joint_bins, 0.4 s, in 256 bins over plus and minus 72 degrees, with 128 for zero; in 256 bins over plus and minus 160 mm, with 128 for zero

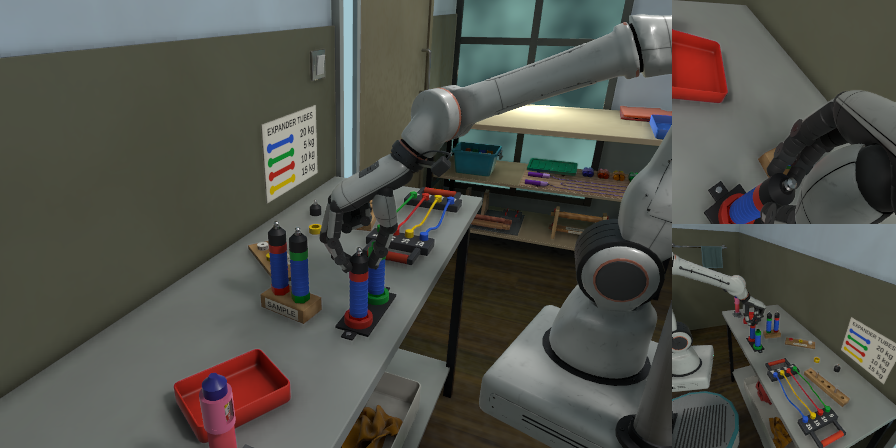R joints -20 -22 135 11 39 -43, 427 202 140, -1 0 -100, 78 63 -1, 25, tips 21 44 176, 34 91 177, 8 90 177, -14 60 80, -31 59 72. Torso joints 392. Base. Camera -73 828 567, 61 -68 -41, -75 -66 -1

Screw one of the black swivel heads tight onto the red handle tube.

115 124 131 82 123 204 19 128 128 128 128 128 128 128 128 128 128 128 128 128 128 128 128 128 128 128
